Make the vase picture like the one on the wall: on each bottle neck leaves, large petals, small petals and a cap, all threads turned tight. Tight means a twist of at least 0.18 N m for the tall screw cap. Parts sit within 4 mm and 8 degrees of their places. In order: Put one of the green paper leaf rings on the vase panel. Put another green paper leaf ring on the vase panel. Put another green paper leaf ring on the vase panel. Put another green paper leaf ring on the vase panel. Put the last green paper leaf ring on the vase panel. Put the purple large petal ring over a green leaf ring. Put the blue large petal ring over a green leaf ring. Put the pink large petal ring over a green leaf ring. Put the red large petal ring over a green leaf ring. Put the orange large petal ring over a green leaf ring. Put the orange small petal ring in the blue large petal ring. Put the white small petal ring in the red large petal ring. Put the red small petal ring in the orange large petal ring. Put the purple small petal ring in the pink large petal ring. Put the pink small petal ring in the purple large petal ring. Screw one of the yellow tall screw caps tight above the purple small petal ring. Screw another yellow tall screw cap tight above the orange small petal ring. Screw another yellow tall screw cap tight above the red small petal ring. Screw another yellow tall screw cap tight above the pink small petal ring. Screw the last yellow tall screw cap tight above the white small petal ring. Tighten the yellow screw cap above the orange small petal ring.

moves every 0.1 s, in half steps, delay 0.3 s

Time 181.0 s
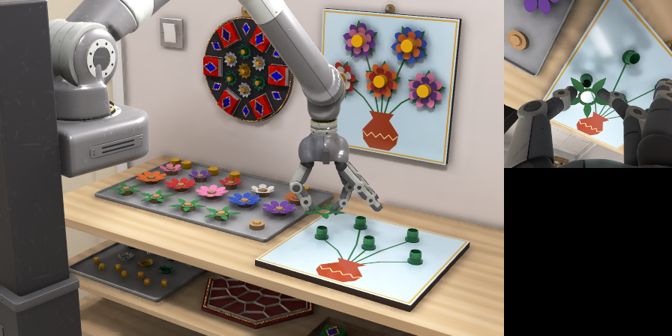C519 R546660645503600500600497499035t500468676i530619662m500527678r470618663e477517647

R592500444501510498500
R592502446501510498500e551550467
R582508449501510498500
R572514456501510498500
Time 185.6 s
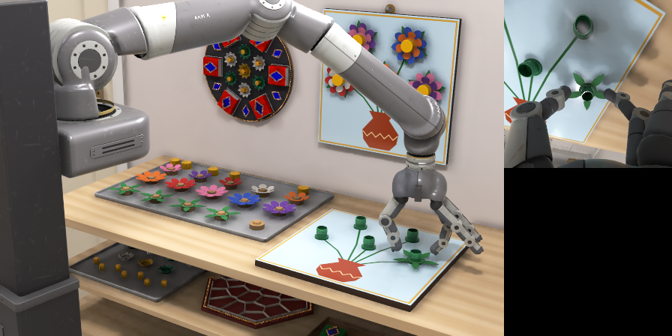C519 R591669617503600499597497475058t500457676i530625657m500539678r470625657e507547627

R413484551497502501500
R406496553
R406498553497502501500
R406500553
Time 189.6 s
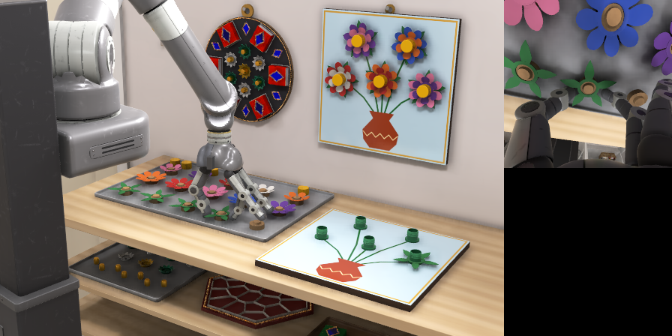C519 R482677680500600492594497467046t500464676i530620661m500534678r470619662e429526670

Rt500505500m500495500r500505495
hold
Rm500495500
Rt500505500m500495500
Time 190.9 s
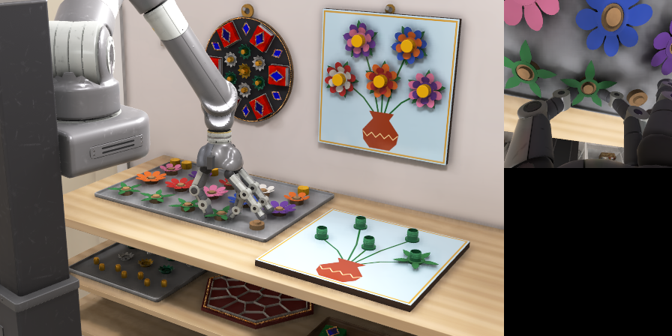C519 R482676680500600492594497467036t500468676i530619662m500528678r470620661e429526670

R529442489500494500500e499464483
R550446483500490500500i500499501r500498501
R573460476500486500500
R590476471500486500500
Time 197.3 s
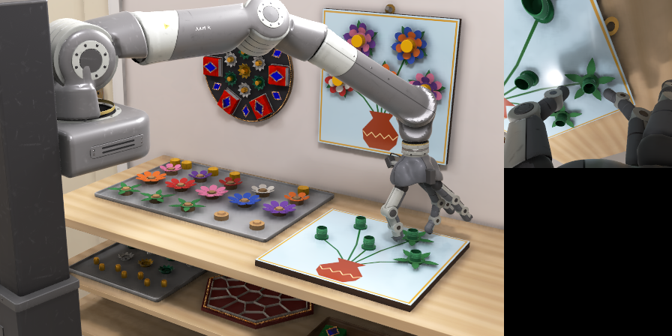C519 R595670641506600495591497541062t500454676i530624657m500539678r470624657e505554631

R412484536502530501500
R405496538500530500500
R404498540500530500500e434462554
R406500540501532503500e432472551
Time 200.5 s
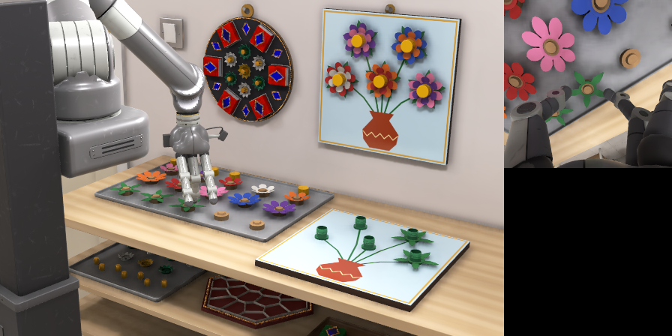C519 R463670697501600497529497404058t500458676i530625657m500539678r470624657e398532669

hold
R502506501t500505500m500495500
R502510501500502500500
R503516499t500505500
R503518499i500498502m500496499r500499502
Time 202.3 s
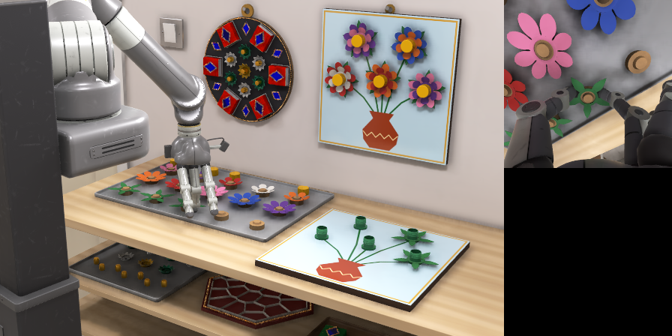C519 R463677697501600497528497404039t500467676i530625657m500529678r470625657e400537671

Rt500501499i500495504m500497498r500497502
Ri500493506r500496503
R498498499t500503499i500493506m500496499r500496503
R498492499i500494504r500494505
R502478501
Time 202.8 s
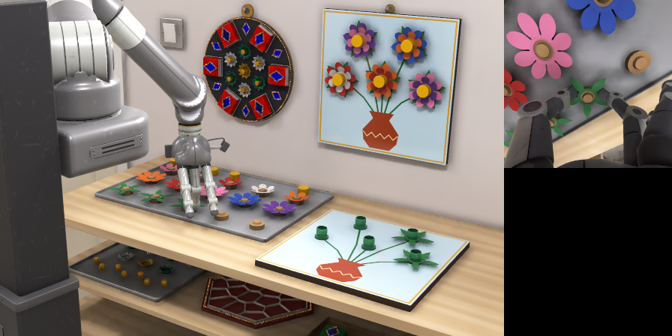C519 R463677697500600497528497404036t500468676i530623658m500527678r470623658e401537671

R503464499
R511452493t500503500i500499501r500497502
R527442484500502500500e502464488
R549446474500504500500e520466492
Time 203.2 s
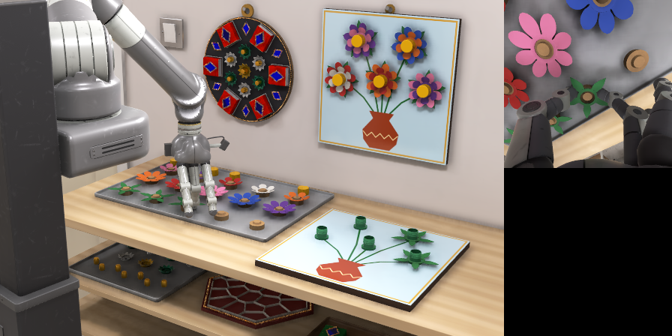C519 R463675697500600497528497404036t500468675i530615664m500527678r470617663e400535670

R573460459e545470498
R589476449500504500500
R594490445500506500500
R594498445498504499500
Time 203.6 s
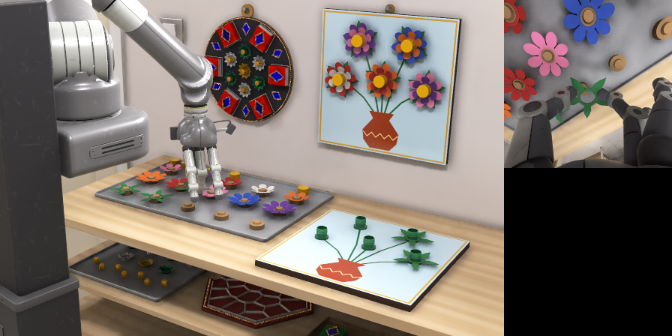C519 R469663694501600497526497404036t500468676i530614665m500527678r470614665e402527668

R592500444498504499500
R592500444500504500500
R594500445500504500500
R594500445500506500500e578514499
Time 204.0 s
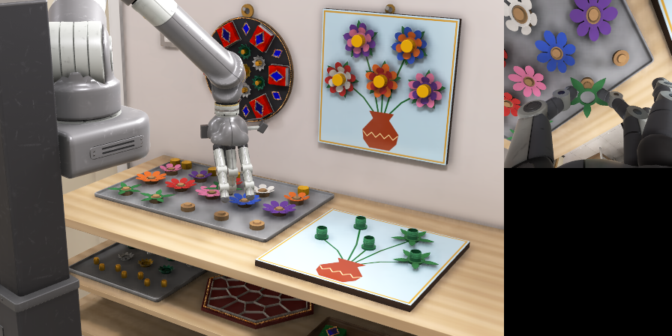C519 R490660682501600497524497403036t500468676i530614665m500527678r470614665e418524669

R594500445e575516496
R594498445501504498500
R594498445501506498500
R594500445
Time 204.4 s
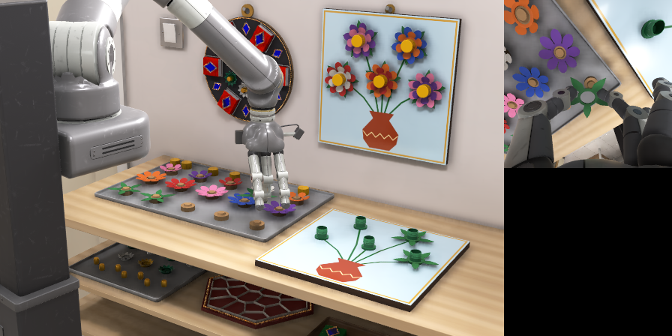C519 R511660669500600497520497402036t500468676i530614665m500527678r470614665e436526669

R592500444500504500500
R592498444500506500500
R595500443
R594500445501504498500e573532472
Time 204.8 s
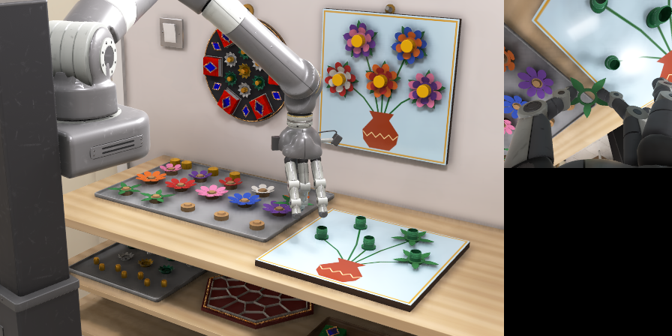C519 R532660657500600497517497402036t500468676i530614665m500527678r470614665e454530666

R592502446501506498500
R586508451
R574514455501504498500
R556522466501506498500
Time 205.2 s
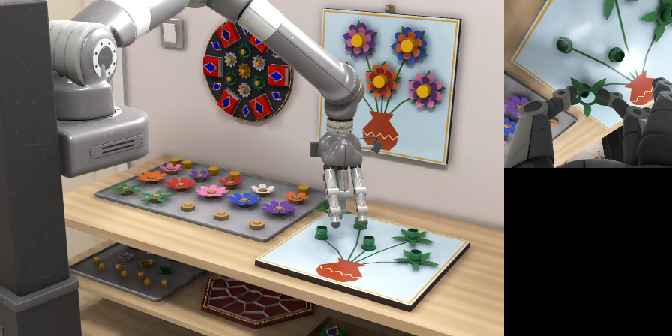C519 R553660644500600497514497401036t500468676i530614665m500527678r470614665e472536659

R539528479
R521528488501504498500
R508522494
R503512499
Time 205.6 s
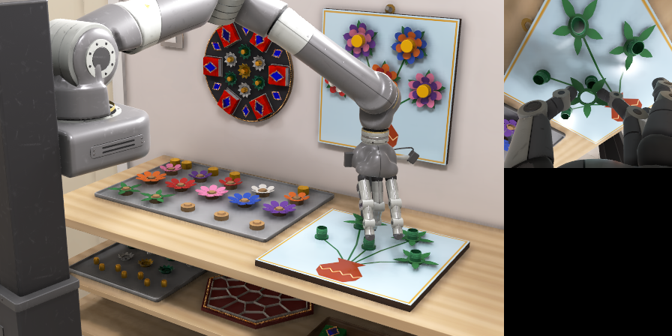C519 R570663635499600497510497401036t500468676i530614665m500527678r470614665e486543651

hold
R499502502
hold
R500500500
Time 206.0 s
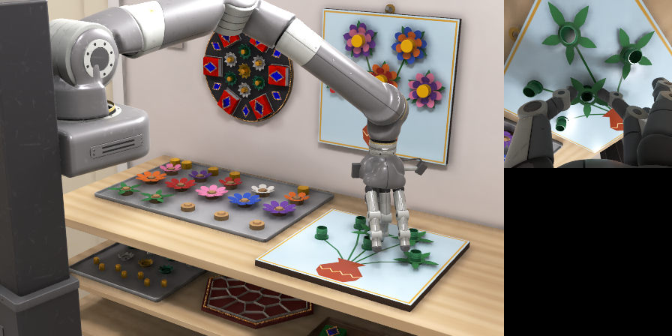C519 R573668633500600497508497400036t500468676i530614665m500527678r470614665e489548649

R498500499500502500500
R494504498
R492506499500502500500
R492506499500502500500
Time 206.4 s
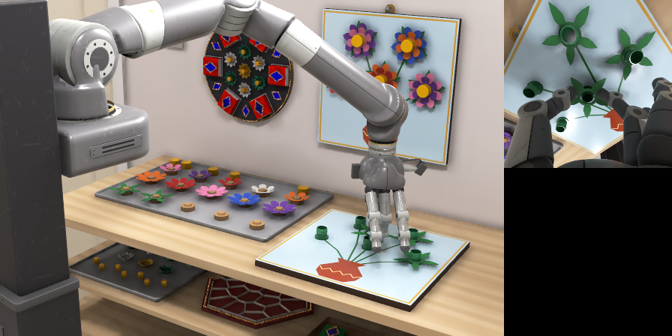C519 R573668633500600497508497400036t500468676i530614665m500527678r470614665e489548649

R494506500500502500500
R496508501
R498508499
R498508499
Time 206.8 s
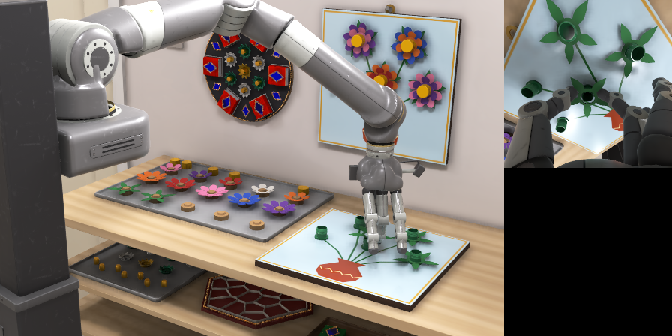C519 R571669633500600497506497400036t500468676i530614665m500527678r470614665e489548650

R500510500
R500510500
R500510500
R500510500
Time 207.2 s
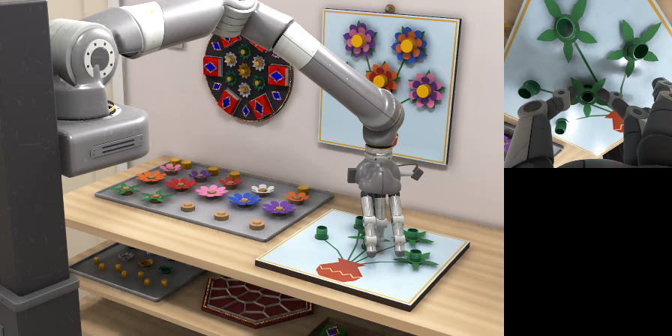C519 R570671633500600497506497400036t500468676i530614665m500527678r470614665e489549650

R500508500
hold
hold
Rm500497499
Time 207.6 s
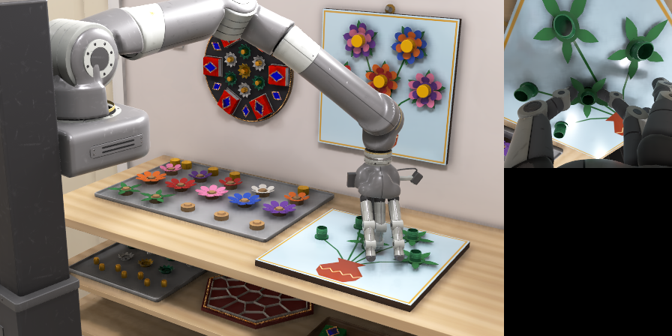C519 R570674633500600497506497400036t500468676i530614665m500527678r470614665e489550650

Rt500501500m500499500
Rt500499500m500501500
Rt500497500m500502500
Rt500496500m500503500
Rt500495500m500504500
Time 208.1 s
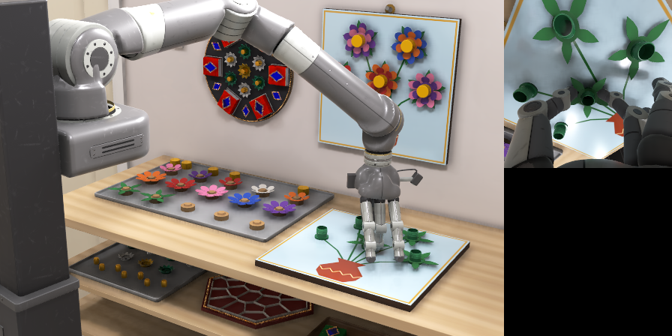C519 R570674633500600497506497400036t500468676i530614665m500528678r470614665e489551650

Rt500489500i500505496m500511499r500505496
R500500500t500488500i500508494m500509500r500508494
Rt500489500i500508494m500506500r500508494
Rt500492500i500506495r500506495
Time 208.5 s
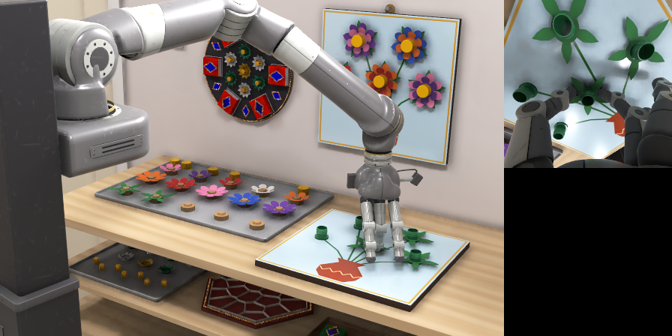C519 R570674633500600497506497400043t500465676i530614665m500532678r470614665e489551650

Rt500498500
R500492500t500502500i500502498
R500482500t500505500r500501499
R500468500
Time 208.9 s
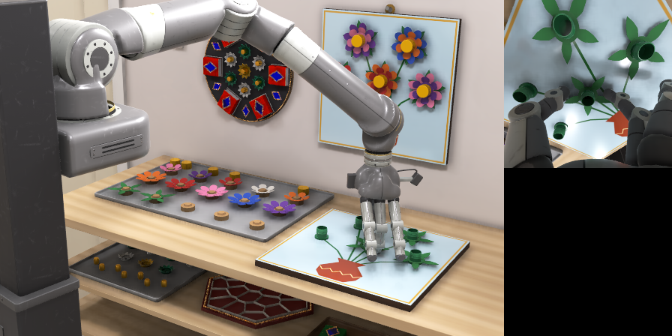C519 R570674633500600497506497400062t500454676i530623659m500539678r470623658e489551650

R497456501
R479450512500498500500
R457450528499494502500e455458527
R434466541497490501500
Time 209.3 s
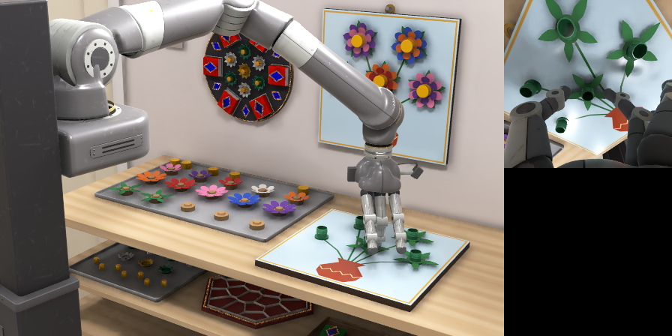C519 R570669633500600497506497400058t500457676i530624657m500539678r470624657e488548650

R420486549498488499500
R415496552500488500500
R413498551499488502500
R413500553499488502500
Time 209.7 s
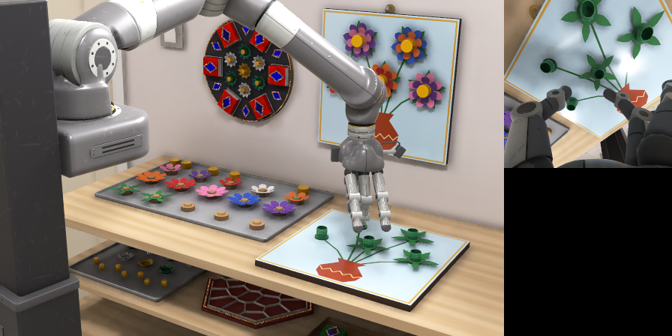C519 R559660640501600497511497401058t500458676i530624657m500539678r470624657e479538655

R415502554499488502500
R415500554499486502500e429482523
R415500552499486502500e428484520
R415500552500488500500e429484516
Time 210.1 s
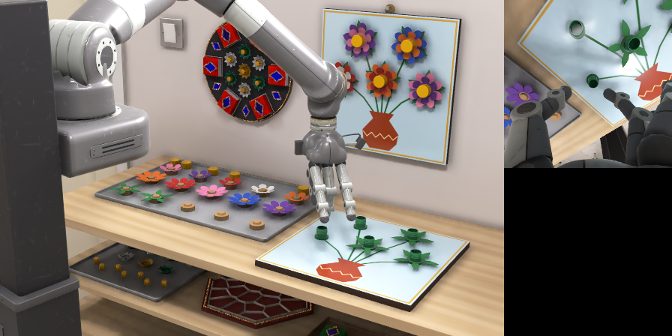C519 R540660652501600497521497402058t500458676i530624657m500539678r470624657e463531662

R415500552500488500500e429482512
R415500552499486502500e432484509
R413500553499488502500e430486506
R415500554500488500500e429488504
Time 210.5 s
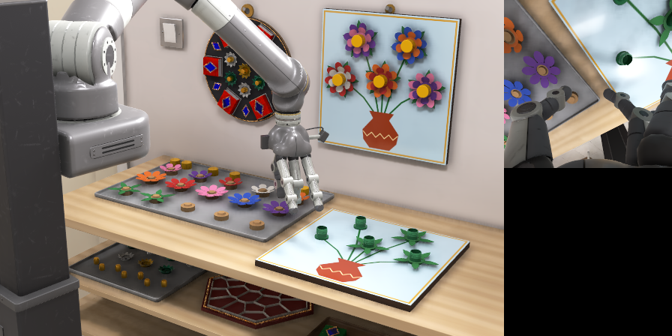C519 R521660663501600497531496405058t500458676i530624657m500539678r470624657e447527667

R415500552500488500500e430490502
R415500552500486500500e435492499
R415502552499486502500e431494498
R413500551499488502500e434500497
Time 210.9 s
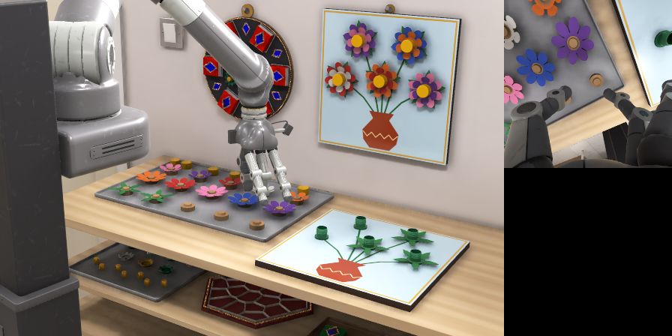C519 R501660675502600497540496408058t500458676i530624657m500539678r470624657e431523668

R413500551500488500500e435498493
R415500552502486501500e438496490
R415500552502486501500
R415500554499488502500
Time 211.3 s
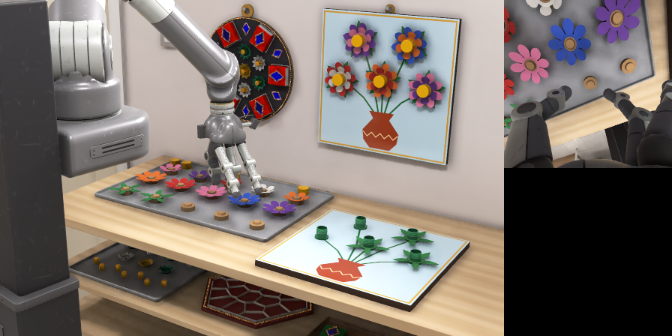C519 R482660687502600497549496413058t500458676i530624657m500539678r470624657e415522668

R415500554499488502500
R415502552500488500500
R418506551500486500500
R426516545500486500500
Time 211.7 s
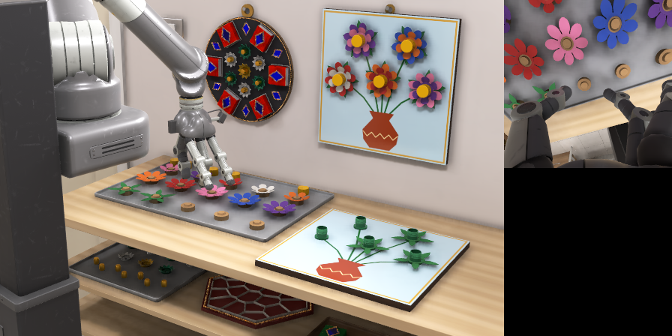C519 R463660699502600497558496418058t500458676i530624657m500539678r470624657e401522666

R439524539500488500500e466528499
R458532526502488501500e480530504
R473534516502488501500
R489528507500490500500
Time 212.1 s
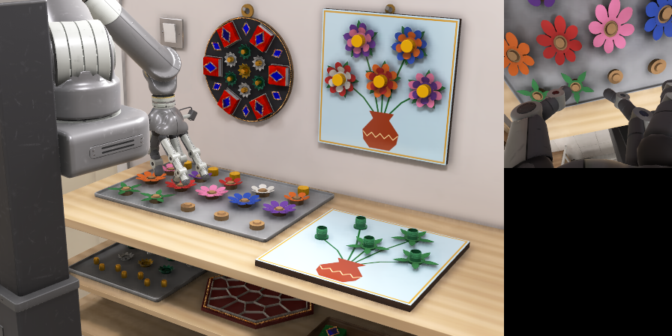C519 R445662710503600497566496425058t500458676i530624657m500539678r470624657e390525663

R497518503501492503500
hold
R503502499500500500500
hold
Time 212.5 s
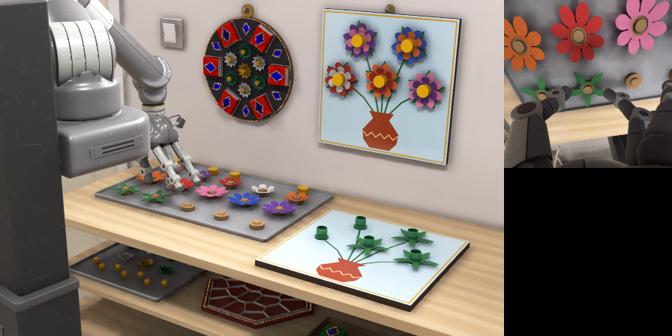C519 R440669713503600497572496430058t500458676i530624657m500539678r470624657e387531665

hold
R500504500t500504500m500496500
R501510498t500505500m500495500
R501514498t500505500
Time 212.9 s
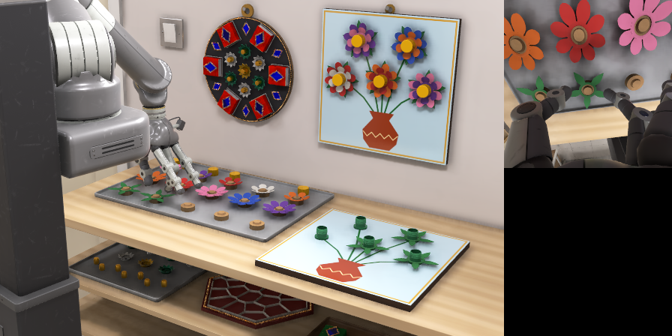C519 R440670713502600497572496431058t500458676i530624657m500539678r470624657e388532665

R500518500502500501500t500503500i500498502m500496499r500498502
R500520500i500501500m500499500r500501500
R500520500
R500518500
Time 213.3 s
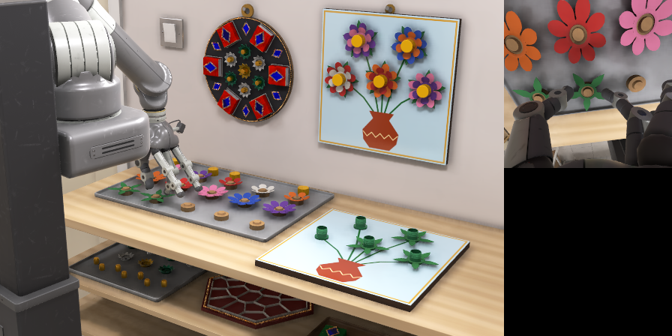C519 R440672713502600497572496431049t500462676i530624657m500535678r470624657e388533666

R501514498
hold
Ri500502498
R500502500
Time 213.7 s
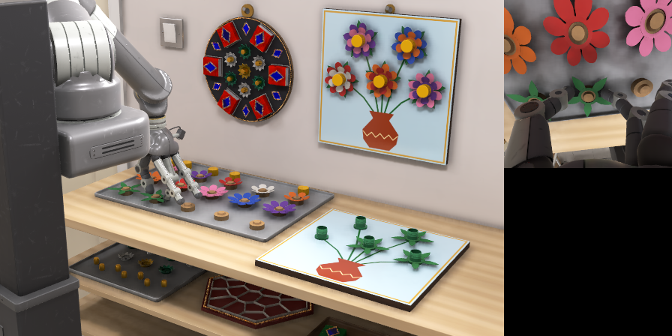C519 R440677713502600498572497431048t500463676i530623658m500534678r470624658e389536667

hold
Rt500504500i500502498m500496500
Rt500505500m500495500
Rm500495500
Rt500505500m500495500
Rt500505500m500495500
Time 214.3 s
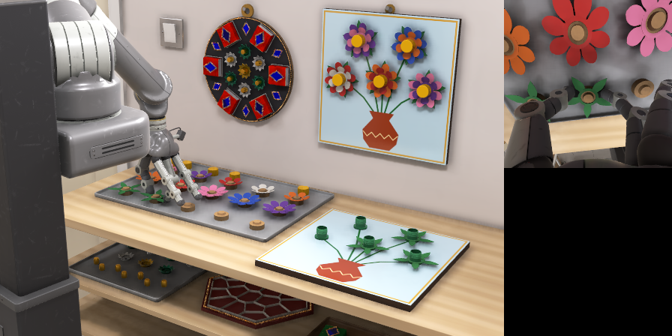C519 R440677713502600498572497431046t500464676i530622659m500533678r470624658e390536667

Rm500495500
Rt500502500i500502498m500496499r500500499
Ri500499500r500498502
R501500498i500499501r500497502
R501494498i500499500r500499501
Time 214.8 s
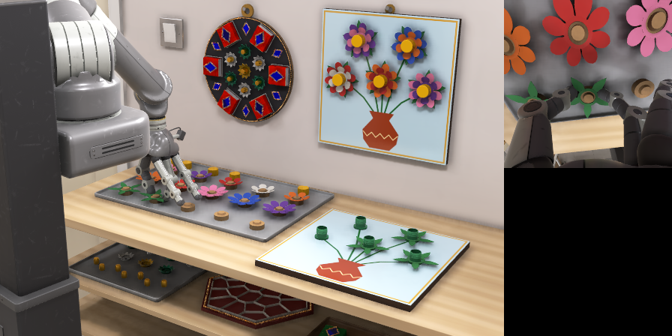C519 R440677713502600498572497431036t500468676i530622660m500528679r470624658e390536667

R500486500
R502472501
R507458498t500502499i500496503r500500499
R522446492500496500500
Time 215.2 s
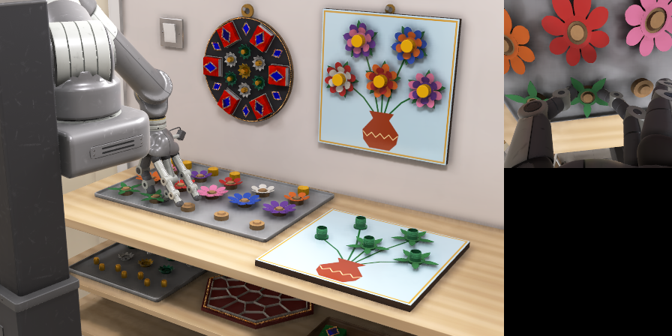C519 R440676713502600498572497431036t500468676i530619662m500527678r470618663e390536667

R539442485500494500500r500499501
R565452477500492500500r500496503
R587466468498490499500e549470504
R598482465498490499500r500498501e559484511
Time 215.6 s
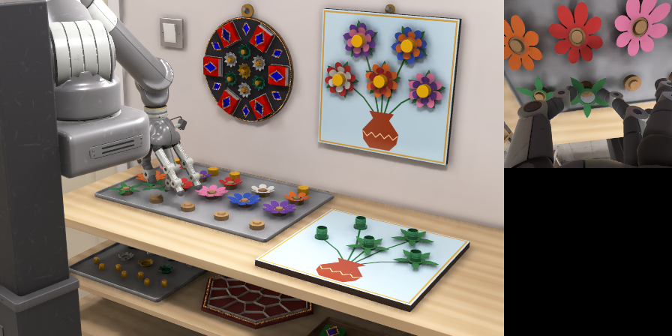C519 R442668712502600498573497432036t500468676i530616664m500527678r470618663e390529665

R601496464500490500500r500499500e569492515
R601500464500490500500
R601500464500490500500
R601498464500490500500
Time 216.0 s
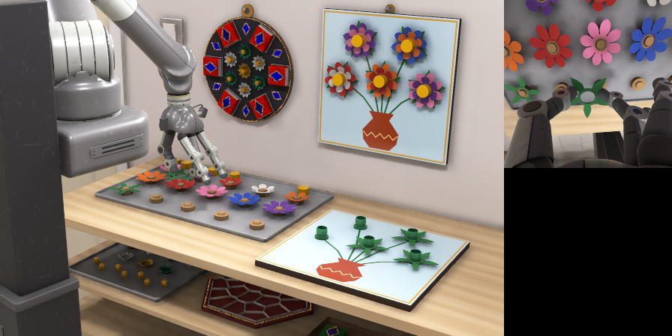C519 R460660706503600498578496437036t500468676i530614665m500527678r470614665e401522665

R599498462500490500500
R599500463500490500500
R601500464501490498500
R601500464501492498500
